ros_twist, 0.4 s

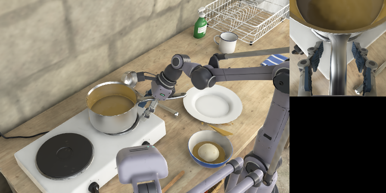R 428 54 113, 34 38 -86, 74 -67 -1, 60. Camera -146 635 905, 52 -53 -66, -72 -70 0

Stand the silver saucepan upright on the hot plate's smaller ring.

twist: {linear: {x: -0.026, y: -0.029, z: 0.086}, angular: {x: 0.02, y: -0.02, z: 0.00}}
gripper: {position: 0.060}
